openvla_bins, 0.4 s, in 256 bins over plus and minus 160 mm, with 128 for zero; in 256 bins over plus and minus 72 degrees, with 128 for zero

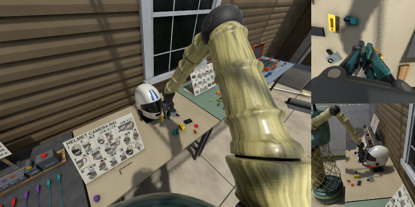R 89 103 970, 1 76 65, -97 16 -17, 8. Base. Head -15 40. Camera 1685, 0 -77 -64

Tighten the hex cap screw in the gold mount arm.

135 125 131 128 72 80 49 128 128 128 128 128
